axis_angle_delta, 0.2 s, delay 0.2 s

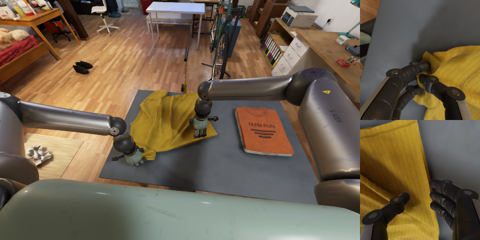R 501 -65 93, -1 0 -100, -97 -26 1, 34, tips 0 -27 145, 23 25 146, 0 25 147, -23 25 146. L 319 256 33, 0 0 -100, 93 36 0, 0, tips 0 7 143, 23 8 143, 0 -11 148, -23 3 144. Base. Head 5 55. Camera 127 8 735, 57 5 -82, 9 -100 0

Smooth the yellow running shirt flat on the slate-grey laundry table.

right position: 4.2 -6.8 -1.8; rotation: 0.00 0.03 1.00 6.7; gripper: 3.4; thumb: 0.0 0.0 0.0; index: 0.0 0.0 0.0; middle: 0.0 0.0 0.0; ring: 0.0 0.0 0.0
left position: 0.0 0.0 0.0; thumb: 0.0 -1.3 -0.7; index: 0.0 0.1 0.0; middle: 0.0 1.3 -0.5; ring: 0.0 0.2 -0.1
base: 0.0 0.0 0.0
